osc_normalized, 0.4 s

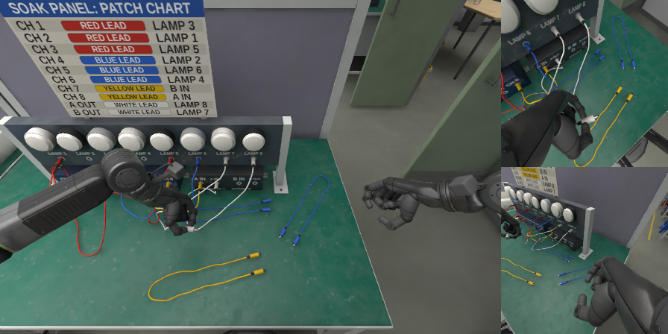R 346 -275 1028, -20 47 -86, 95 31 -6, 13, tips 17 27 106, 17 67 108, 6 43 74, -10 40 66, -21 39 60. L 345 158 948, -58 -25 -78, -82 24 53, 0, tips 18 -35 106, 20 -56 107, 7 -45 63, -10 -43 56, -22 -42 51. Base. Head 0 47. Camera 70 -1 1484, 68 0 -73, 0 -100 0

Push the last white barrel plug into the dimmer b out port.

[0.003, -0.003, -0.002, 0.000, 0.000, 0.000, 0.72, 0.000, 0.000, 0.000, 0.000, 0.000, 0.000, 0.000, 0.000, 0.000, 0.000, 0.000, 0.000, 0.000, 0.000, 0.000, 0.297, -0.469, -0.025, -0.002, 0.180, 0.615, 1.00, 0.002, -0.020, -0.013, 0.004, 0.010, -0.010, 0.000, 0.000, 0.000, 0.000, 0.000, 0.000, 0.000, 0.000, 0.000, 0.000, 0.000, 0.000, 0.000, 0.000]
